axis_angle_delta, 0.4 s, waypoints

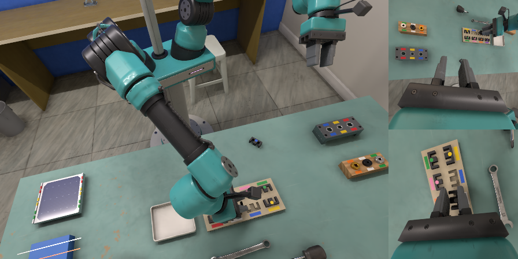R 828 -80 62, 18 59 -79, 95 -30 -1, 20. L 661 267 290, 62 -39 -68, -38 -91 17, 28. Camera 953 -221 663, -56 20 -80, 45 89 -9

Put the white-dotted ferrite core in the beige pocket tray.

right position: 0.6 -0.7 -0.8; rotation: -0.66 0.13 0.74 5.8; gripper: 0.0
left position: 0.0 0.0 0.0
